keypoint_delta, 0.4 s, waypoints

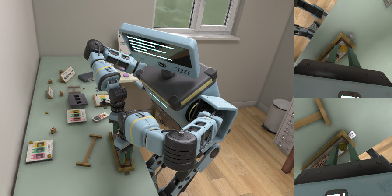R -88 750 988, 0 100 0, 18 0 98, 33. L -22 747 781, 0 100 0, -66 0 -75, 33. Base. Camera 803, 5 48 87, 100 -10 0

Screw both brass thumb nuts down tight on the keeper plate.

R467432525498501484504500518 L504432459500500479502500519
